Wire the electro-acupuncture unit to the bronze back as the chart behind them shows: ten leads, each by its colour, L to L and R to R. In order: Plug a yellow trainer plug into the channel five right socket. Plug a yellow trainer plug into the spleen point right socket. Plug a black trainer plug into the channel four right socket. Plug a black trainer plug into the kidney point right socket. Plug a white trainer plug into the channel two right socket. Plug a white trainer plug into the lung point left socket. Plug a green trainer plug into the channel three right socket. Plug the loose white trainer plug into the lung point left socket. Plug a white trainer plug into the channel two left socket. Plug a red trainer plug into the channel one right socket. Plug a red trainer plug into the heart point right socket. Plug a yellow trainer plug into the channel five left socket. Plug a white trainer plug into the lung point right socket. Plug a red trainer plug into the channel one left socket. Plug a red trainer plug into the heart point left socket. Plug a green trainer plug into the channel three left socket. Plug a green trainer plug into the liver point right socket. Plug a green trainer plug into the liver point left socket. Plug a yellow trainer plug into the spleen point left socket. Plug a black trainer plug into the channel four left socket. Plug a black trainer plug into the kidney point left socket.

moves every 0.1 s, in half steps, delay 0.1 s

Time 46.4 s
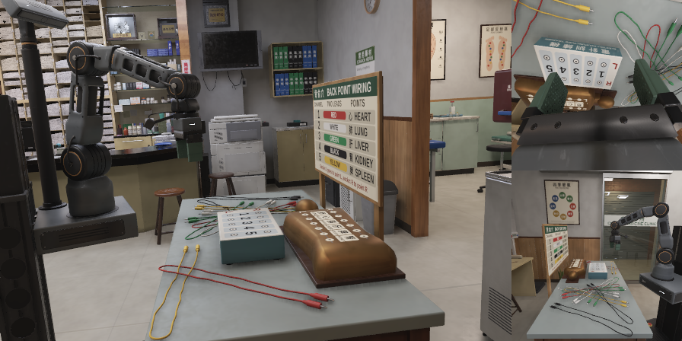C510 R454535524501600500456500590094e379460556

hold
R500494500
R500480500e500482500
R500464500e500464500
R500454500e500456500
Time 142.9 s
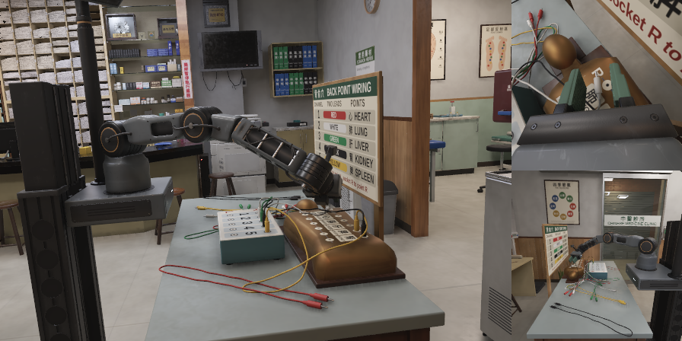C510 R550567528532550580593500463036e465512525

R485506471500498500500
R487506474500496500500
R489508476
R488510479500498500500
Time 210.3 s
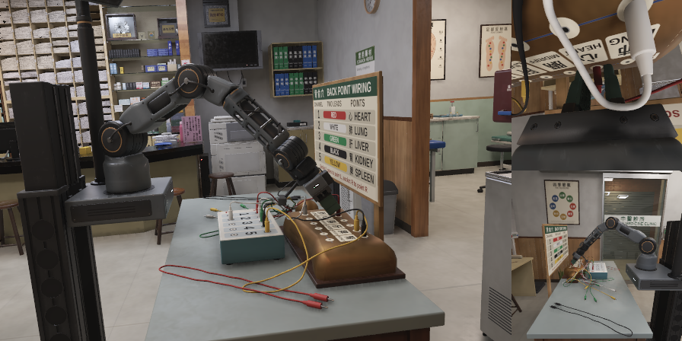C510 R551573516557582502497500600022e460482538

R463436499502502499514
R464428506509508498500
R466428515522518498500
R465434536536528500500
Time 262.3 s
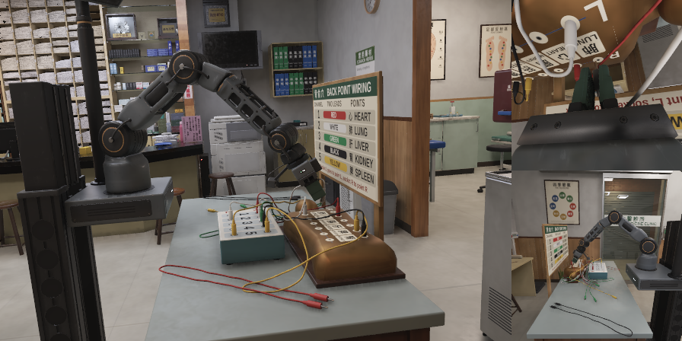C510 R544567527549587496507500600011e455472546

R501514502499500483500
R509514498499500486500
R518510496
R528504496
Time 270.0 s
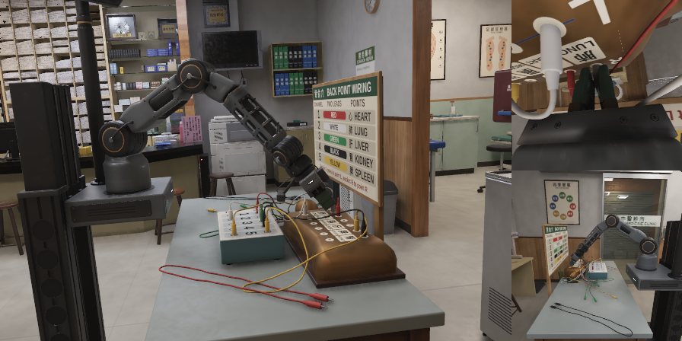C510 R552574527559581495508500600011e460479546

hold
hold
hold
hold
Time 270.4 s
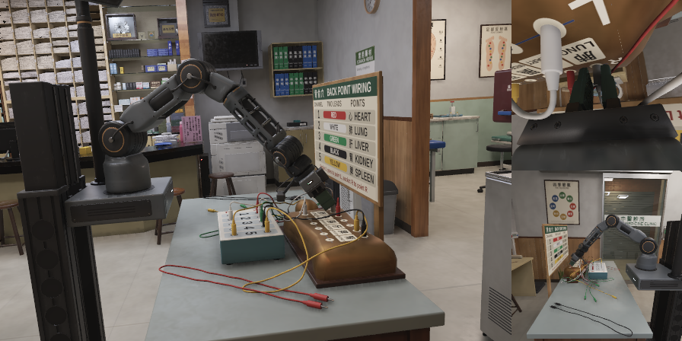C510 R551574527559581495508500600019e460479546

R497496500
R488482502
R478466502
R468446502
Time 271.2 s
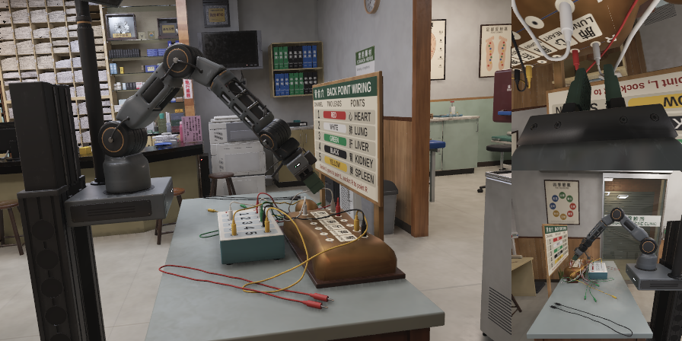C510 R543560527560580495512497599023e450466547

R482472455537552491500
R484482444539556492500
R486488437539556492500
R488492433538556490500
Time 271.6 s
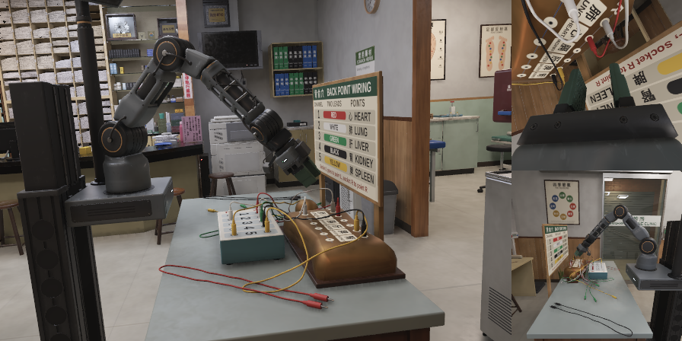C510 R539553518563578494545470584036e445462544

R487496432540556489500
R487500429540554489500
R488502427538554487500
R489504425538554487500
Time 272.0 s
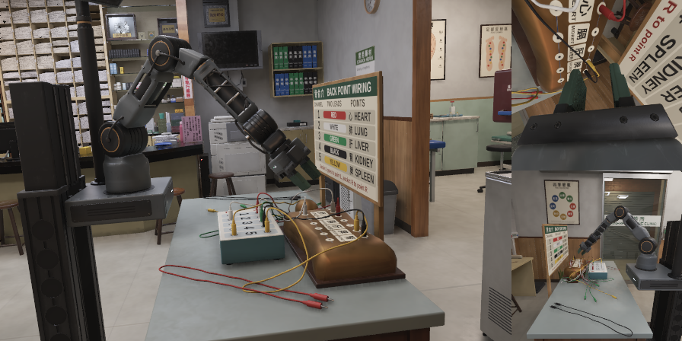C510 R536552503565575491569445547036e444463538

R487506426538554487500
R488508423539554485500
R488512423538554483500
R488514420539554482500
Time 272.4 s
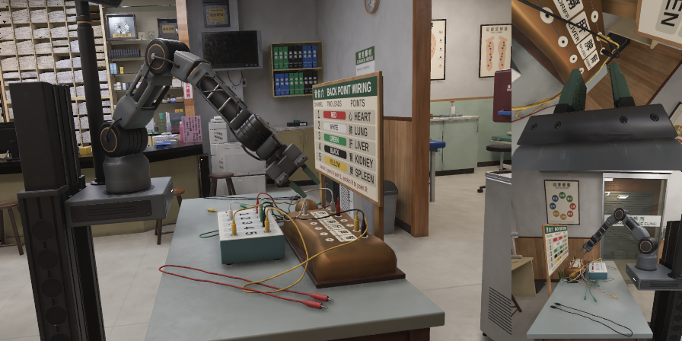C510 R533553487568572485572431498036e443466531

R488516420539554482500
R489518419538552480500
R491520421538550477500
R491522421538550477500
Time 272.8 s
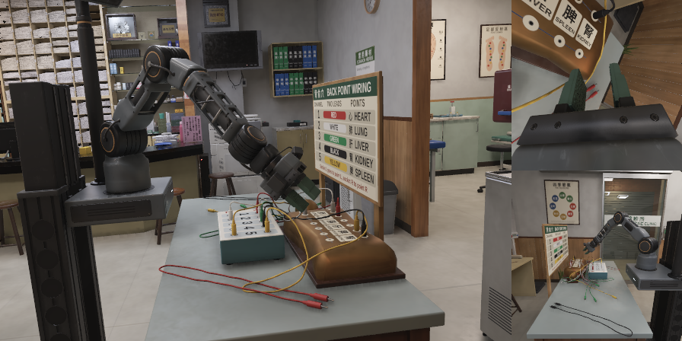C510 R531557469571567478551430451036e444472523

R489524419539552475500
R489530419537550473500
R489534422537548473500
R490540423538548470500
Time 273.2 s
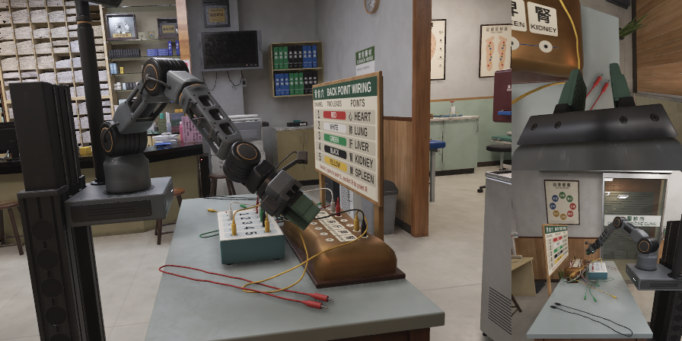C510 R528563452573561470514444419036e444481514

R490544426539548469500
R491554431539546469500
R492560438536544469500
R495562455532536472500
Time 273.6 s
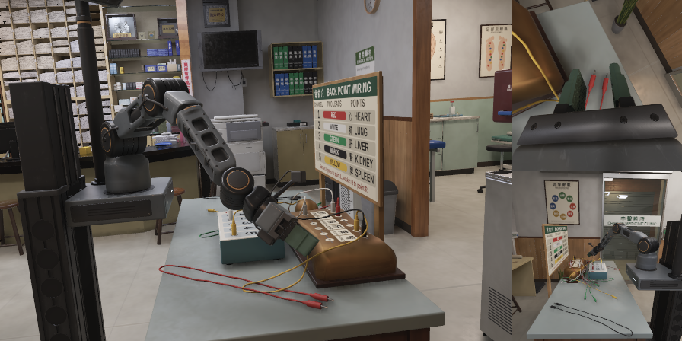C510 R526573435574555461472472408036e444495506

R498558471525528477500
R499544486517518486500
R501528494509510493500
R502512499505504496500
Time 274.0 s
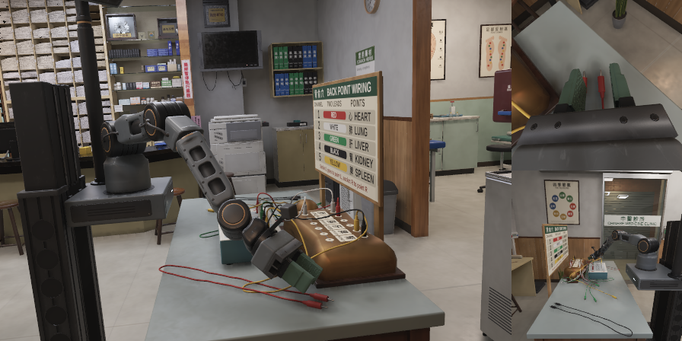C510 R525585428574550456450497413036e445509502

R501506502
hold
hold
R500510497500500500488
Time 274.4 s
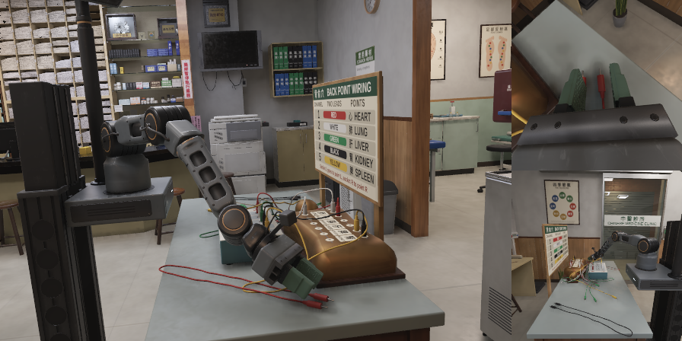C510 R525586428574550456449500414036e445510502

R499520496
R500526497
R502522499
R500522500
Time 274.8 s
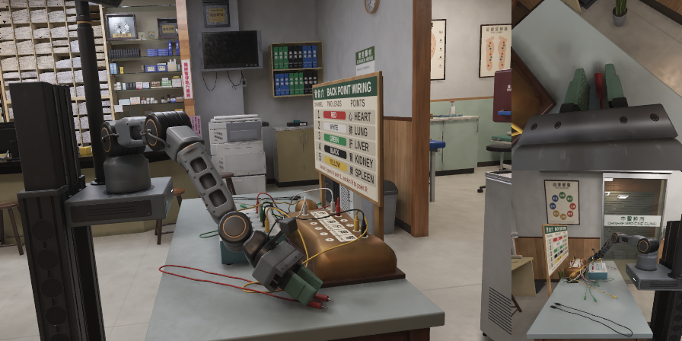C510 R525591427574550456449500414024e445514502

R500518500
R500512500
hold
hold
R500508500500500500476
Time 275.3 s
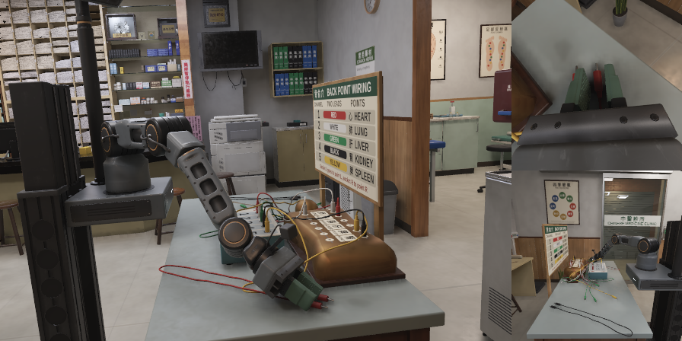C510 R525593427575550456449500414024e445517502

hold
hold
hold
R501508502500500503500
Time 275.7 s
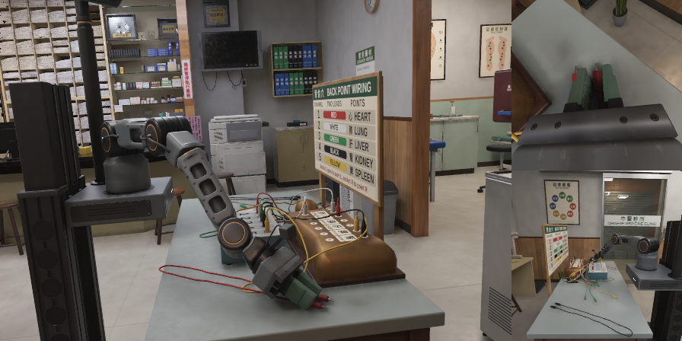C510 R525593427575549455449500414014e445517501

hold
hold
hold
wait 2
R502490503
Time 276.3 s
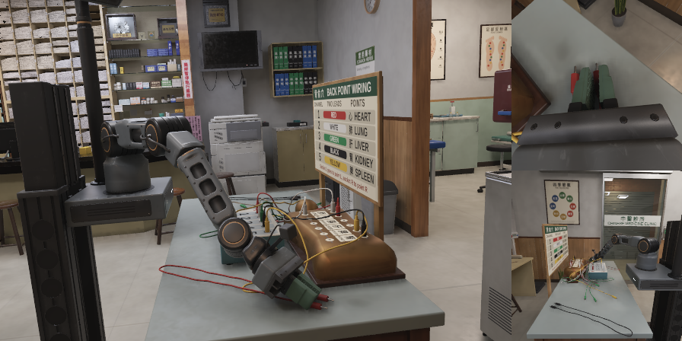C510 R525593427574550455448500414011e445517501

R496472508500498503500
R467464529497490515500
R434474555491480530500
R412480570483468539500
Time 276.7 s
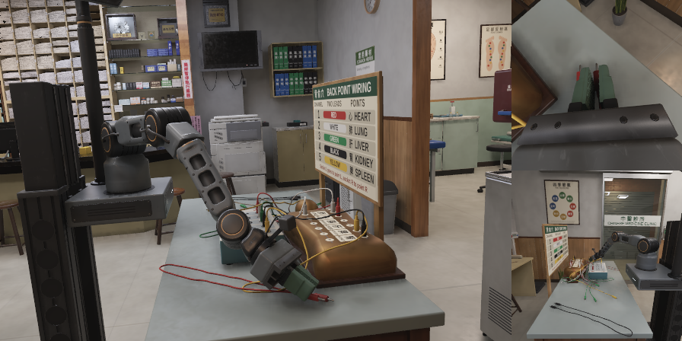C510 R522588430573553457451496413011e445508502

R402480575478458543500
R398476571474454541500
R400472567471450538500
R403470561469448535500
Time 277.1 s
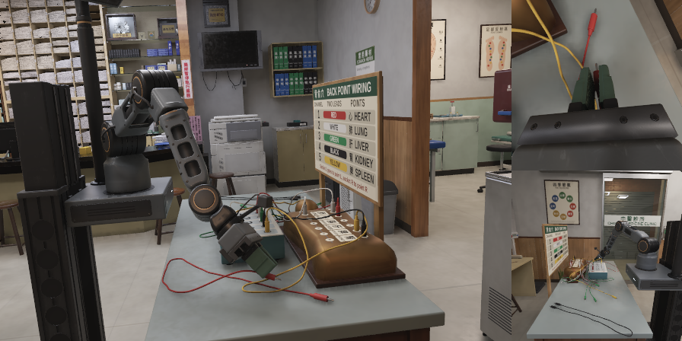C510 R502584445566567465481470406011e437485506

R405466557468448533500
R410464554467448529500
R419460552466446527500
R431458552466446525500
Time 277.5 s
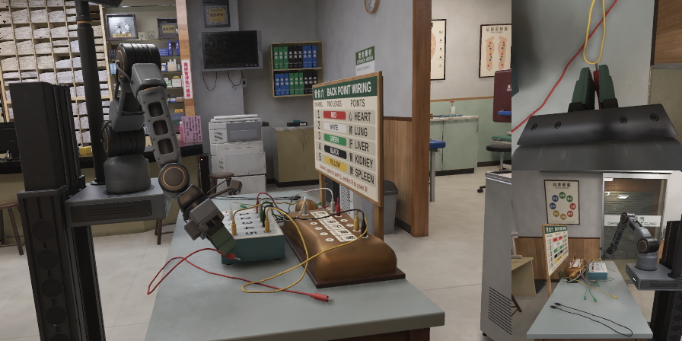C510 R482576457560575471525448418011e427469512

R443456553466446522500
R455456553465444520500
R468454553464444519500
R481454553463444514500
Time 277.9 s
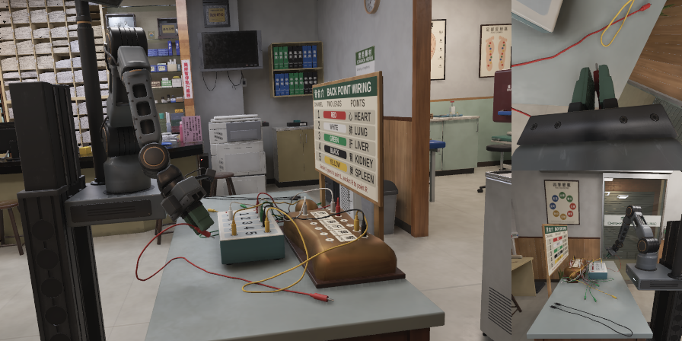C510 R469567468558577474562438452011e418457522

R492456555464442513500
R501458556464442513500
R506458556465442510500
R512460557463442509500
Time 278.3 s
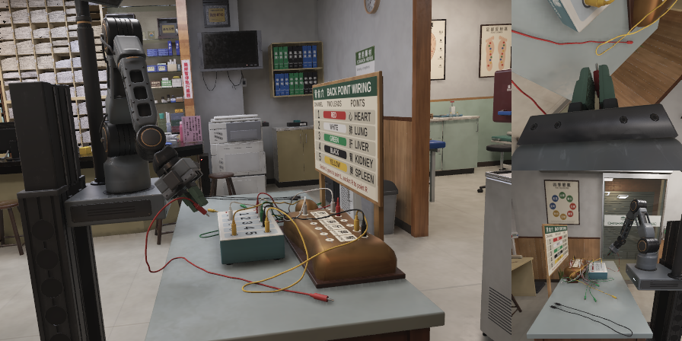C510 R467557480560577477579439500011e412450534

R515464557463442509500
R517470560465442507500
R518474562467442506500
R520480563467442506500
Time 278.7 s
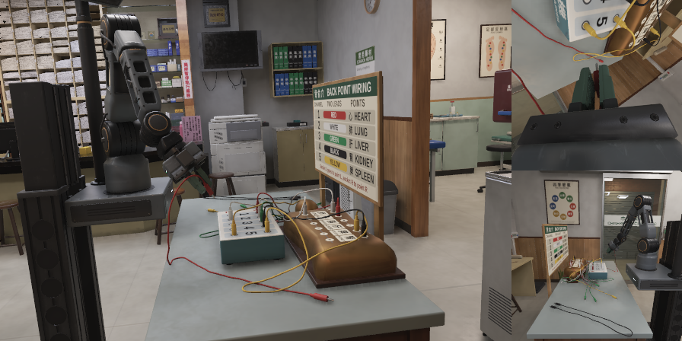C510 R470549493563576483572451549011e408445545

R519484566468442505500
R516494569469440506500
R515502570471440505500
R513510571474438506500
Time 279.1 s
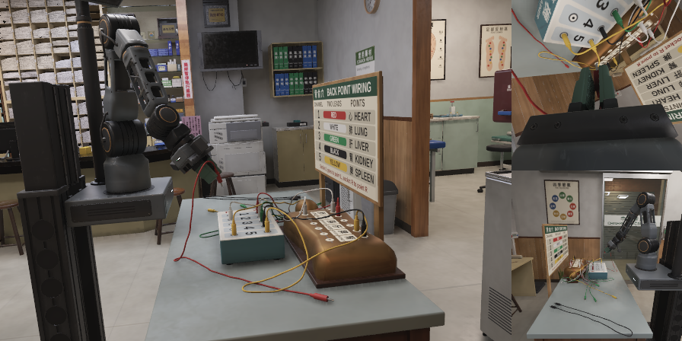C510 R474546508565576492543471585011e405443552

R510520574475438507500
R508530571476438509500
R505540567480436511500
R503554559485438510500
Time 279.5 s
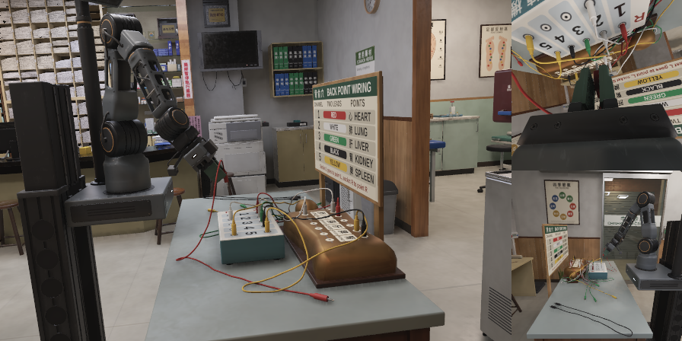C510 R476550524561579506500492600011e407443553

R502562547487442510500
R499560531490454510500
R496552518495466509500
R497538510498478507500
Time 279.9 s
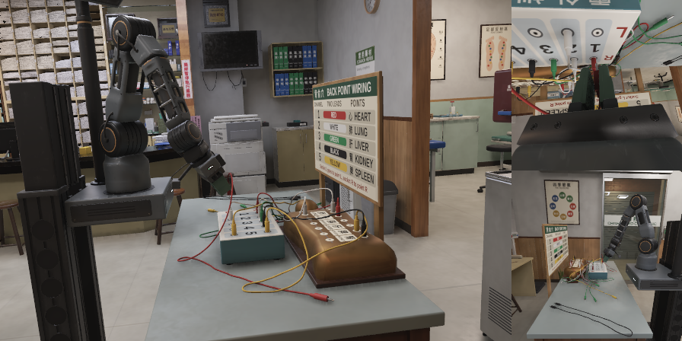C510 R477563534548585521459501591011e418447547

R499524506500486503500
R500512503
hold
hold
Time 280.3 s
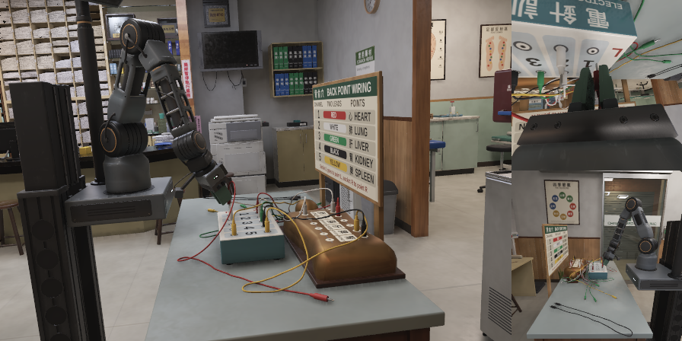C510 R476569536543586526449500586011e424450544

hold
R500512497
R501522494
R501522494
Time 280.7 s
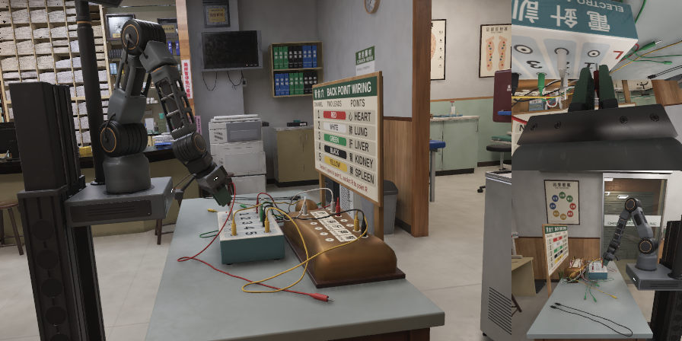C510 R476571535543586526449500586011e425450543

R500518497498500501500
R500516500
R501514502
R500508500
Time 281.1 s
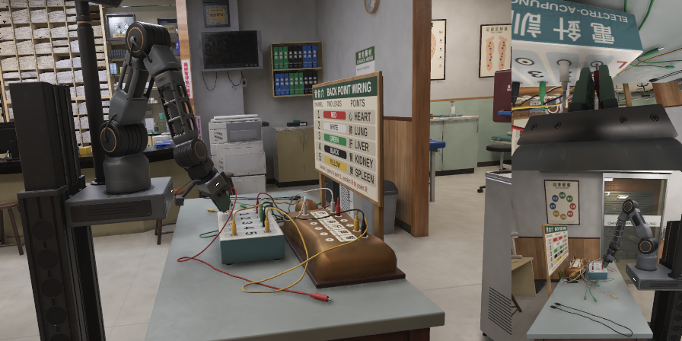C510 R477575535543587525449500586011e429453540

hold
R500504500
hold
R500506500
R500514500
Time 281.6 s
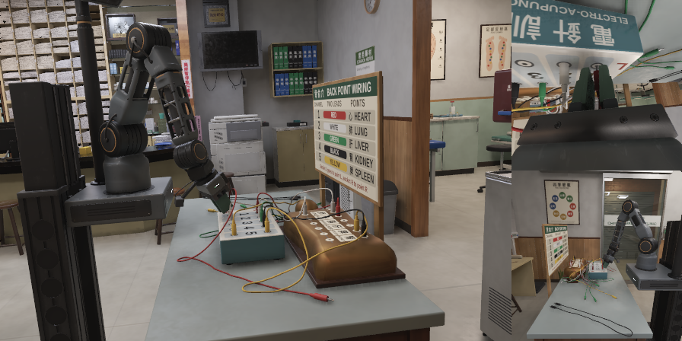C510 R477575535543587525449500586011e429453540

R500520500
R500524500
R500528500500500503500
hold
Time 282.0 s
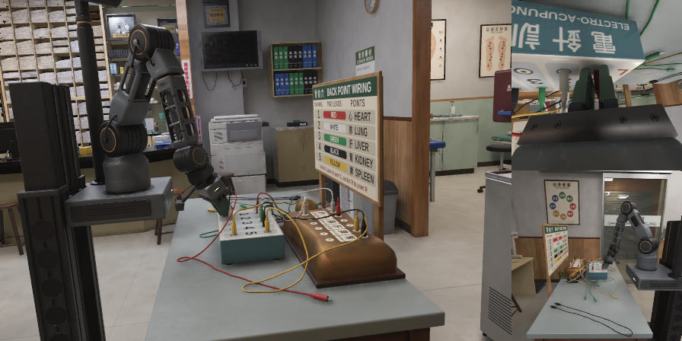C510 R477578535544586526449500586011e431455538

hold
R500506500
R499496498
R499494498
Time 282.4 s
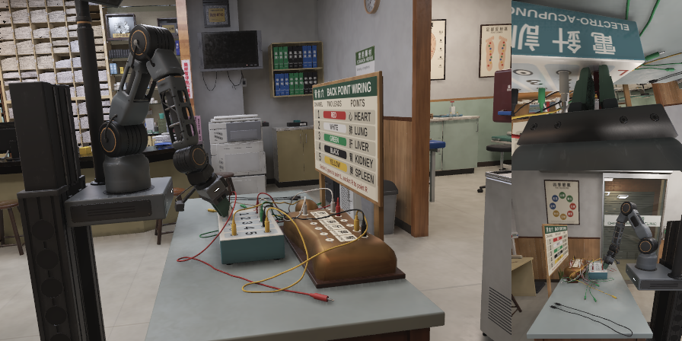C510 R477578535543586526449500586011e431455538

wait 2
R500496500
R500498500500500500511
R500500500
hold
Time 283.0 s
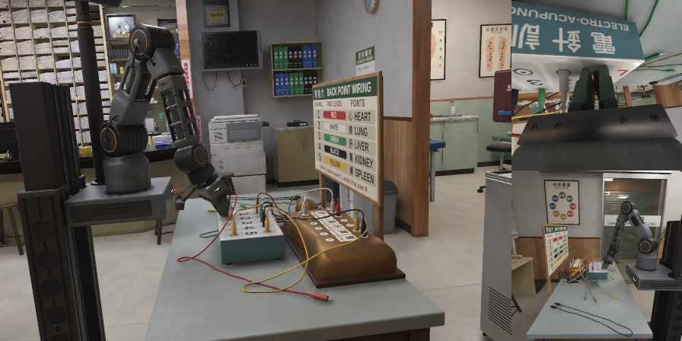C510 R477578535542587525449500586011e431455538

hold
hold
hold
R499496498
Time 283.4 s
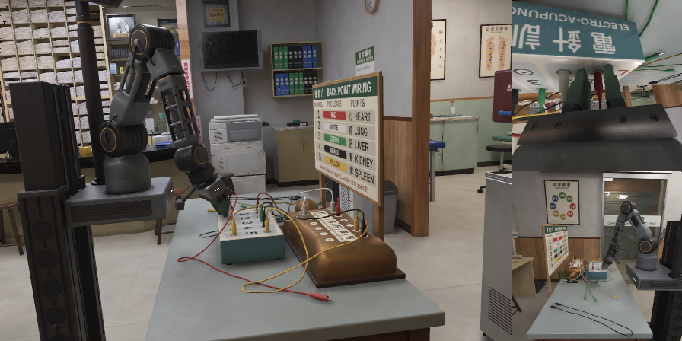C510 R477578535542587526449500586022e431455538

R493482495
R485466491
R477448487
R474436483500502497514
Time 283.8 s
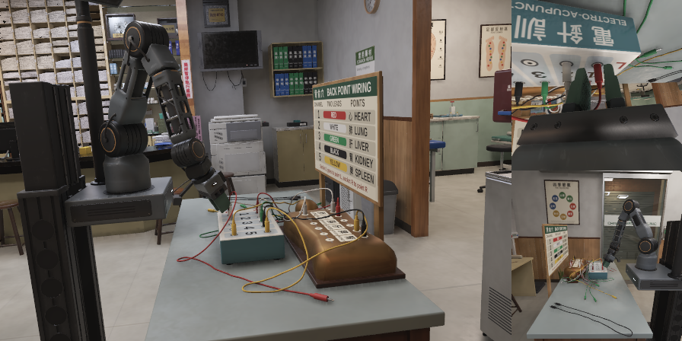C510 R474572533542587526449500586022e427452540

R479434481503516498500
R491440479508532497500
R506448472511546494500
R516456462515558493500
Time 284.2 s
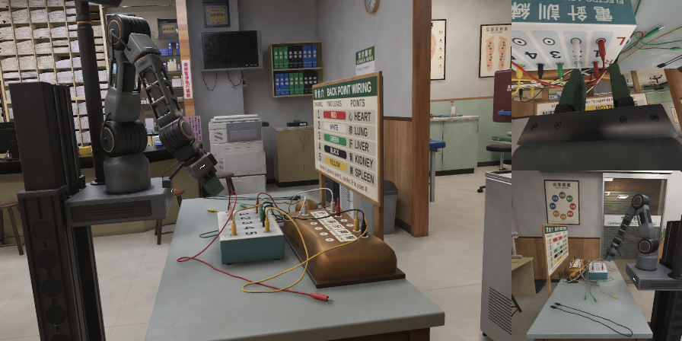C510 R471558529549585521464498593036e413446548

R525464455521562494500
R529470449523562494500
R532478447525562493500
R535482444527562492500
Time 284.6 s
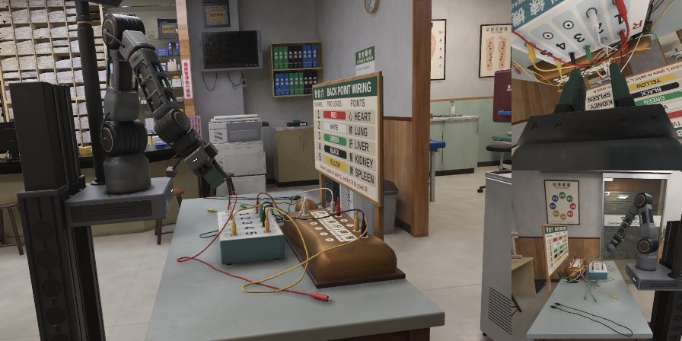C510 R476551519560580509508483598036e409444550

R535484441529560492500
R536486439531558491500
R538490439533558490500
R540494438533558490500
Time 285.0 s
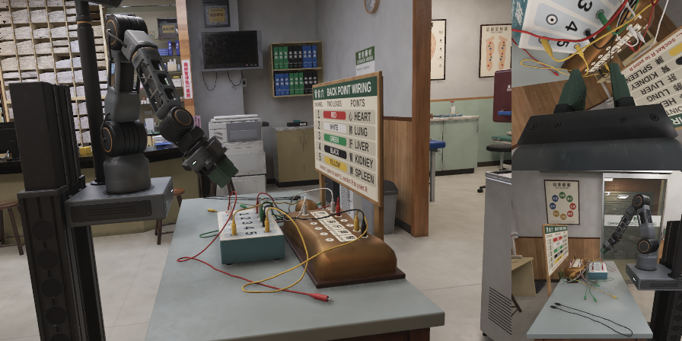C510 R484547506567575499547459578036e412445546

R540496438533556487500
R539498436534556485500
R540500435536554484500
R543502435536554484500
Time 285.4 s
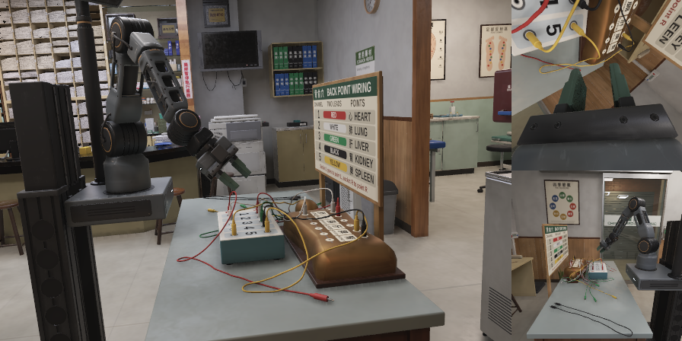C510 R493547492571569488568438539036e418449540

R543506435536552484500
R542508436536552481500
R540510435538552480500
R542512434538552480500
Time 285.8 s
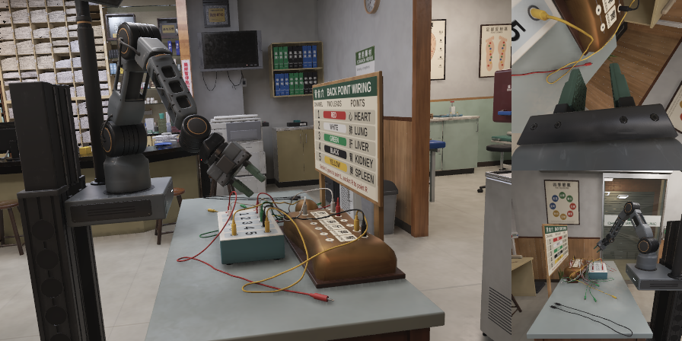C510 R502548478574565479564424492036e424454532

R543516435538550477500
R542518436540548476500
R542522436539548475500
R542524436539548475500
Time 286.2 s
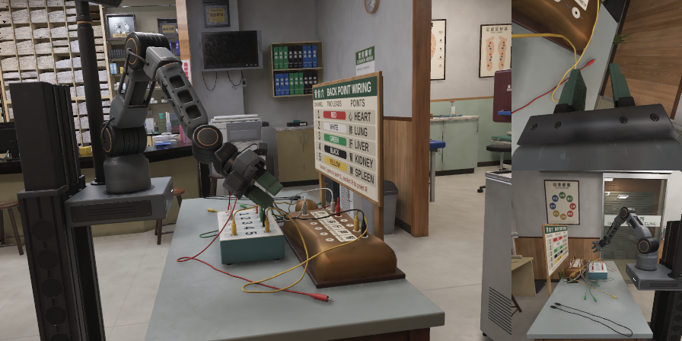C510 R511552463575560471540424448036e431462524

R541528439539546475500
R540532441539546472500
R538538442540546470500
R538544445540544470500
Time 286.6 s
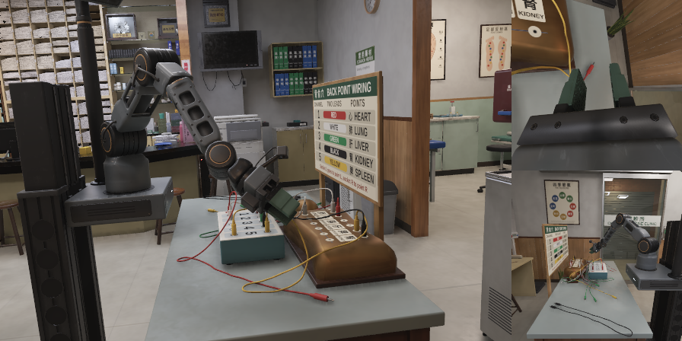C510 R519558450575555462502441419036e438473516

R535550447539542469500
R531558452539542469500
R526566459540540470500
R522572467537536473500
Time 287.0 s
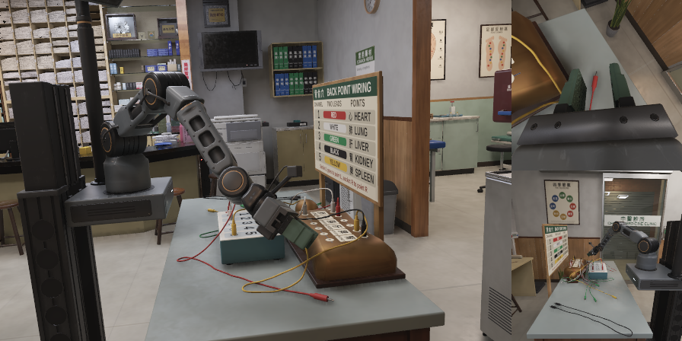C510 R527570439574550455464472411036e445489510

R515564478529528479500
R508552491520520487500
R503536498514512492500
R502526499508506494500
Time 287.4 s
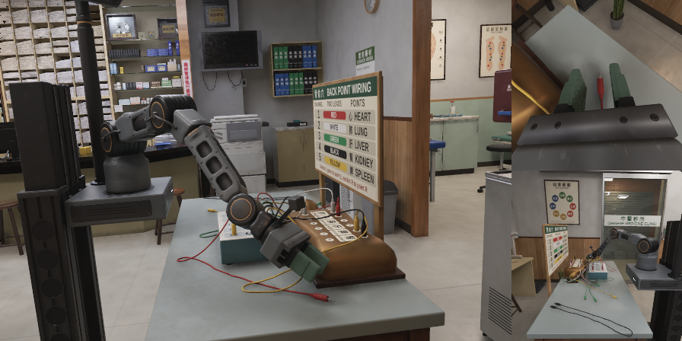C510 R529583434572550451446497416036e448504507

R502514499503504498500
R500504500
hold
hold
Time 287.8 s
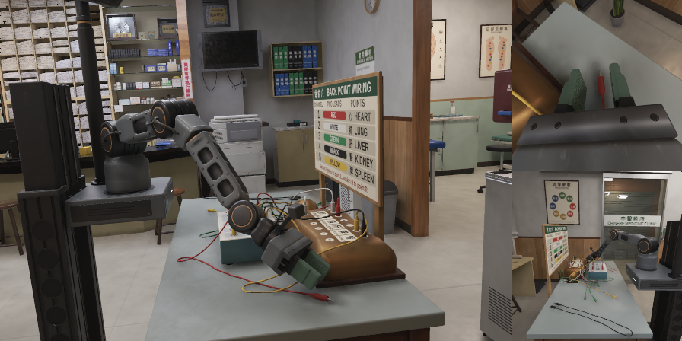C510 R530585434571550451443500418036e449507506

R498512501500500500489
R498522501
R498526501
R499522498
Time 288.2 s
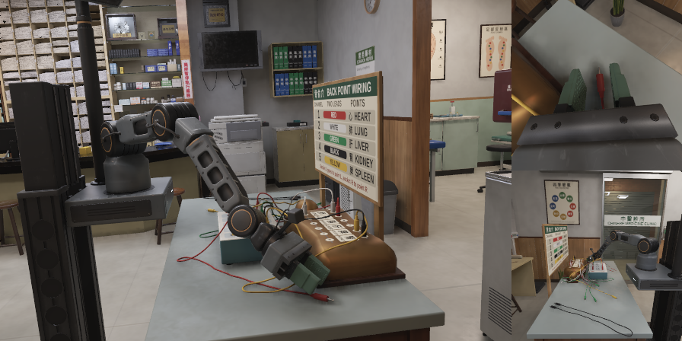C510 R529588434571550451443500418036e449508506

R500520500
R500518500
R500512500
hold
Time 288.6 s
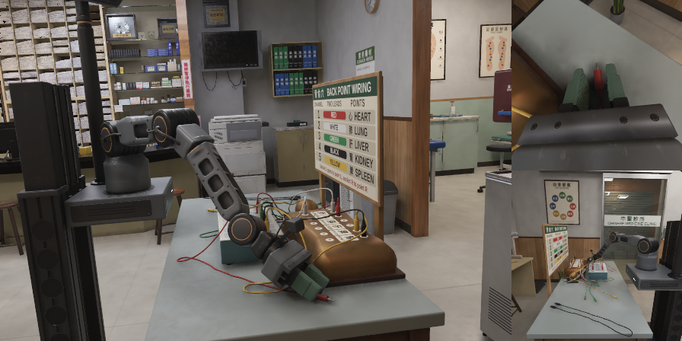C510 R529593434571550451443500418025e449512506

hold
R500500500500500500475
hold
hold
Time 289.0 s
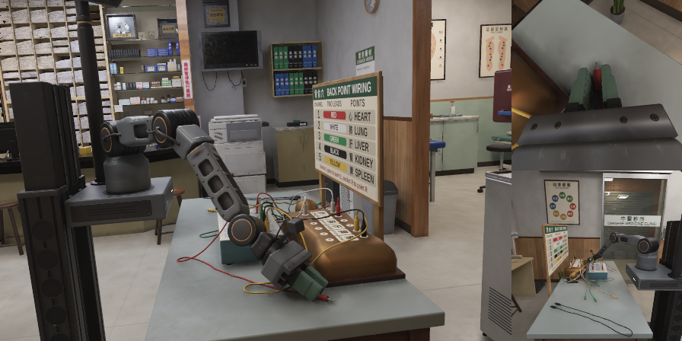C510 R529593434571550451443500417012e449513505

hold
hold
hold
R496486498
R484472492498498504500
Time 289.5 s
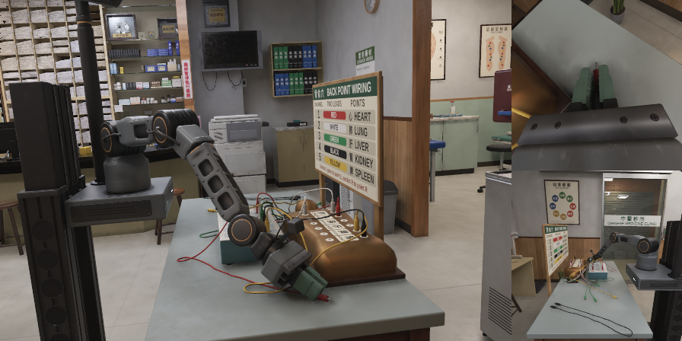C510 R529593434571550451444500417011e449513505

R449472474493494513500
R411480461489490524500
R380468465485482535500
R368450485481472543500
